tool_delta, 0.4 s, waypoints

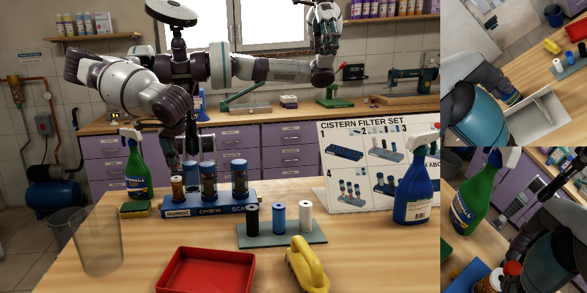R -177 352 939, 5 99 9, -26 -8 96, 21, tips 21 35 153, 30 77 155, 6 76 155. L 377 34 1188, 0 100 0, -2 0 100, 113, tips 22 9 153, 30 -123 155, 6 -125 154. Base. Camera 522, -2 31 95, 100 7 0

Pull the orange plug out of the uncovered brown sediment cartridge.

R556522411500500500486t501508498i500494498m500498499 L500501500500500500468t500482500i500516500m500518500 B500500500
